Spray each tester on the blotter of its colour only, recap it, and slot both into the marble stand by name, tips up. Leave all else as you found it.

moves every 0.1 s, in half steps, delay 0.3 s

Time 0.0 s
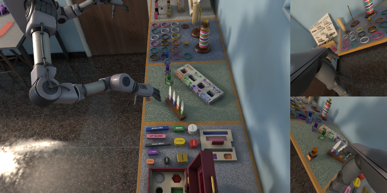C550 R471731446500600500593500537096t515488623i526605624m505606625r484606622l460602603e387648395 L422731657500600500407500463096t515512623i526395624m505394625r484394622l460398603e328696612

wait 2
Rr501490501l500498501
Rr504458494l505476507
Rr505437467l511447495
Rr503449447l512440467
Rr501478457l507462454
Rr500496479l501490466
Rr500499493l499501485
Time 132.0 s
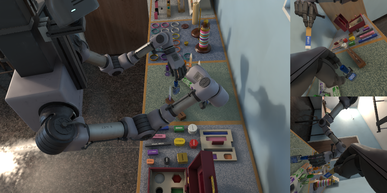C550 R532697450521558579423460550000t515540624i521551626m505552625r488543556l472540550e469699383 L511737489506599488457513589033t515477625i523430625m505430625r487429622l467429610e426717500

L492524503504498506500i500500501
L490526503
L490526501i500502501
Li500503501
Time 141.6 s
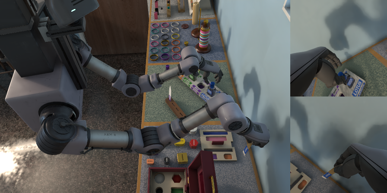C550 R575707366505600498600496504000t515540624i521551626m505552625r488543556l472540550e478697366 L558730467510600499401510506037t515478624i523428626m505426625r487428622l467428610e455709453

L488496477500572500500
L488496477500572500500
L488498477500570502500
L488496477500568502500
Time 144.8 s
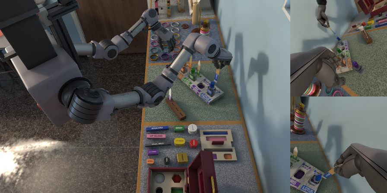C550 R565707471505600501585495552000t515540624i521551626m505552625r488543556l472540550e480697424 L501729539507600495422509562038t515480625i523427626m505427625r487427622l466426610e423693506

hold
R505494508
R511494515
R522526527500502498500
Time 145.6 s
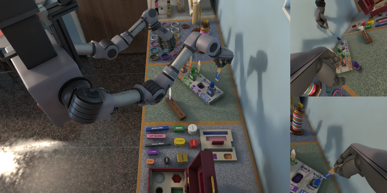C550 R569712477505600500585495552000t515540624i521551626m505552625r488543556l472540550e481695426 L501728539507600495422509562038t515480625i523427626m505427625r487427622l466426610e423693506

R507566508
R502540504
R500520502
R500508500
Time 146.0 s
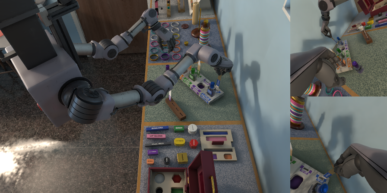C550 R571729480506600501585495552000t515540624i521551626m505552625r488543556l472540550e480696425 L501728539507600495422509562038t515480625i523427626m505427625r487427622l466426610e423693506

hold
hold
hold
R500502500502500500500
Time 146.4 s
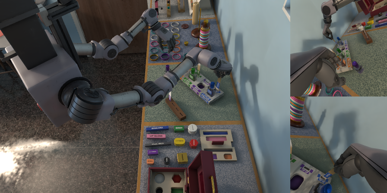C550 R572733480506600501585494552000t515540624i521551626m505552625r488543556l472540550e480697425 L501728539507600495422509562038t515480625i523427626m505427625r487427622l466426610e423693506

R500504498504498502500
R500508498
R500510498502498502500
R500512500
R500512500
R500510500
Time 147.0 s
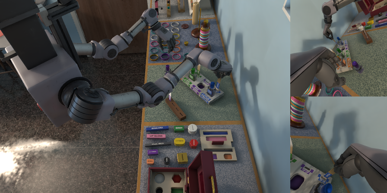C550 R571734480505600503585494552000t515540624i521551626m505552625r488543556l472540550e480697424 L501728539507600495422509562038t515480625i523427626m505427625r487427622l466426610e423693506

R500510500
R500510500
R500512500
R500512500
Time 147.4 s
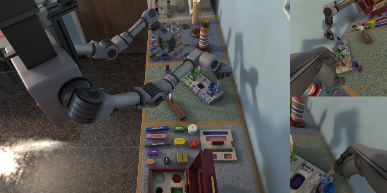C550 R571736480505600504585494553000t515540624i521551626m505552625r488543556l472540550e480698424 L501728539507600495422509562038t515480625i523427626m505427625r487427622l466426610e423693506

R500512500
hold
hold
R500502500
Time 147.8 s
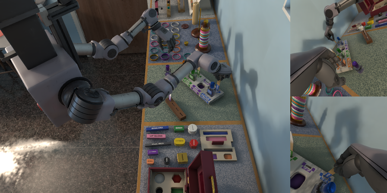C550 R571739480505600504585494553000t515540624i521551626m505552625r488543556l472540550e480698424 L501728539507600495422509562038t515480625i523427626m505427625r487427622l466426610e423693506

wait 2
Rt501507498i500495498m500498499
Rt500501500i500499500m500499500
Rt500499500i500501500m500501500
hold
Rt500499500i500501500m500501500
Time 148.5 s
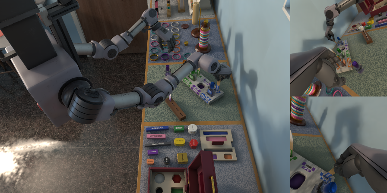C550 R572739480505600504585494553000t515540624i521551626m505552625r488543556l472540550e480698424 L501728539507600495422509562038t515480625i523427626m505427625r487427622l466426610e423693506

Ri500505501m500502500
Rt500496499i501509499m500505500
Rt500493499i501513498m500507500r500498505l500499504
Rt500494499i501511498r500497506l501497505
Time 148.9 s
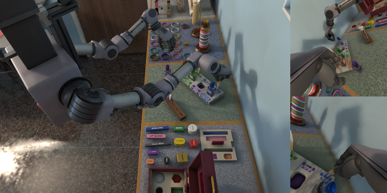C550 R571739480505600504585494553000t515537625i521550626m505553625r488543556l472540550e480698424 L501728539507600495422509562038t515480625i523427626m505427625r487427622l466426610e423693506

Rt500498500i500505500r500498507l501498506
R500494500t500498500i500502501m500503500r500500505l500499505 L500508500
R500484500t500499501l500500504 L500524500
R496464500504498504500m500502500r500500502 L500540500
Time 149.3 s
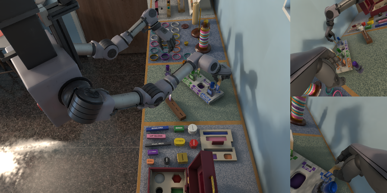C550 R571740480505600503585494553015t515531624i522563624m505560625r489540562l473537555e480698424 L501728539507600495422509562038t515480625i523427626m505427625r487427622l466426610e423693506

R488438503511496509500 L500550500
R478424504523494520500t500496500i500504500m500505500 L500544500
R462428505538490533500t500494500i501506500m500507500 L500524500
R450448506549484545500
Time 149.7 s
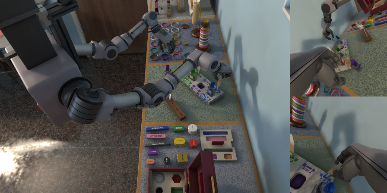C550 R571735480503600506584494553018t515530624i522563625m505563625r489540565l473537559e480698424 L501734539507600495422509562038t515480625i523427626m505427625r487427622l466426610e422693506

R444478508552482548500
R442504508554482550500
R441516510556482550500
R443520510554482548500
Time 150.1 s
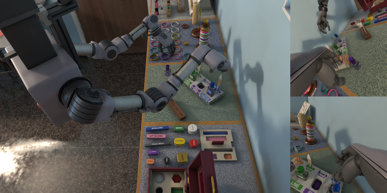C550 R560722483475590534580499560029t515525624i522569625m505569625r489540566l473537559e484701415 L501738539507600495422509562038t515480625i523427626m505427625r487427622l466426610e422694506

R445522510554484548500
R457520509545488541500
R472514504530492526500
R484508503517496515500
